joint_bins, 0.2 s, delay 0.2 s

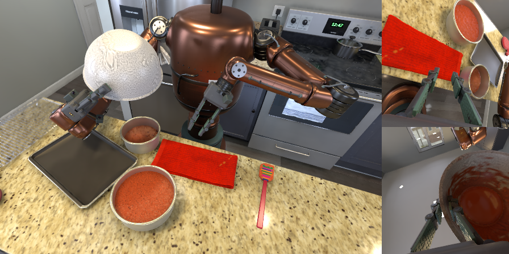R joints 35 36 -16 78 -10 73 91, 594 -196 358, -5 78 62, -100 -5 -1, 18. L joints 67 59 -50 133 -112 78 93, 447 54 136, 43 -36 -83, 2 -91 41, 37. Torso joints 424. Camera 1029 175 712, -70 -18 -70, -28 96 4

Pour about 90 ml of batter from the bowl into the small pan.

128 126 130 128 128 127 124 1 128 128 128 128 128 128 128 69 128
